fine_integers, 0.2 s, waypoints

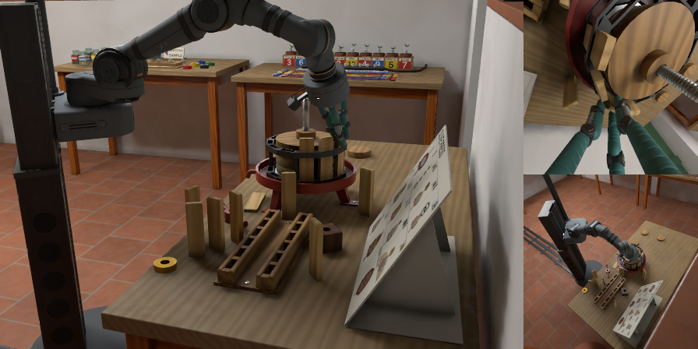R 638 -336 193, 40 31 -86, -62 79 0, 19. Base. Camera 12 -1556 556, 30 90 -32, 95 -33 -2
63779,-33635,19264,-8575,24872,2257,1933,0,0,0

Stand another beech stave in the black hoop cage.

63764,-33654,19185,-8578,24874,2253,3433,-13,14,3
